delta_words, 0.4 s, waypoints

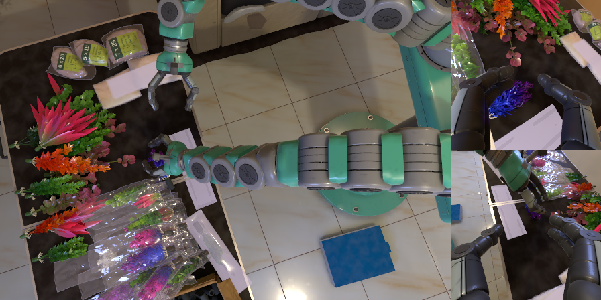R -145 874 308, -12 60 -79, -98 -21 -1, 72, tips 0 -45 146, 12 44 147, -12 44 147. L -214 954 185, -75 62 22, 16 -15 97, 37, tips 0 28 145, 12 -27 146, -12 -27 146. Camera 1028, 0 98 20, 100 0 0

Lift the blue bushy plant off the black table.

R near 1 tipaway 0 open 1t500500500i500500500m500500500 L left 7 down 23 away 8 tipaway 1 open 3t500502500i500499500m500499500
